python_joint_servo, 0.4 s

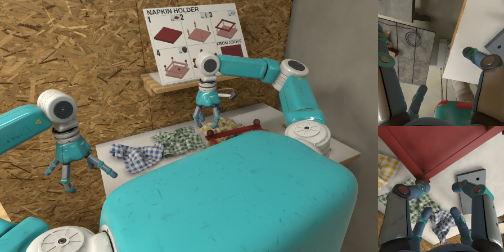R joints 92 67 -60 113 109 -101 -21, 403 -231 198, -1 0 -100, 0 100 0, 51, tips 0 -32 123, 32 0 123, 0 32 123, -32 0 123. L joints 88 65 -57 119 -72 101 38, 378 215 178, -1 0 -100, 79 -62 -1, 84, tips 0 52 123, 96 0 109, 0 -45 123, -96 0 108. Torso joints 376. Base. Camera -210 213 603, 75 -45 -49, -53 -85 -4
right.servo_j([1.603, 1.171, -1.046, 1.971, 1.900, -1.771, -0.368])
right.gripper.move(0.051)
right.move_thumb(0.000, -0.032, 0.123)
right.move_index(0.032, 0.000, 0.123)
right.move_middle(0.000, 0.032, 0.123)
right.move_ring(-0.032, 0.000, 0.123)
left.servo_j([1.540, 1.140, -0.996, 2.081, -1.260, 1.759, 0.655])
left.gripper.move(0.084)
left.move_thumb(0.000, 0.052, 0.123)
left.move_index(0.096, 0.000, 0.109)
left.move_middle(0.000, -0.045, 0.123)
left.move_ring(-0.096, 0.000, 0.108)
torso.move(0.376)
base.move(0.000, 0.000, 0.000)

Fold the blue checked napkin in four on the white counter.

right.gripper.move(0.050)
right.move_index(0.033, 0.000, 0.123)
left.servo_j([1.594, 0.883, -1.102, 1.811, -1.378, 1.736, 0.848])
left.gripper.move(0.057)
left.move_thumb(0.000, 0.040, 0.123)
left.move_middle(0.000, -0.029, 0.123)
left.move_ring(-0.096, 0.000, 0.109)
